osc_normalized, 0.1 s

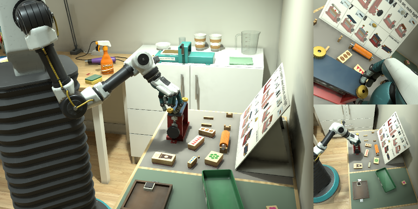R 442 -325 136, 0 1 -100, 69 -73 -1, 31, tips 15 24 124, 24 70 126, 6 70 125, -10 40 63, -21 39 57. Base. Camera -113 -1438 728, 37 83 -42, 90 -42 -4

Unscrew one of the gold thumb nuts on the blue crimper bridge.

[0.000, 0.000, 0.000, 0.001, -0.002, -0.335, 0.35, 0.000, 0.000, 0.000, 0.000, 0.000, 0.000, 0.000, 0.000, 0.000, 0.000, -0.004, 0.007, 0.000, 0.000, 0.000, 0.000, 0.000, 0.000]
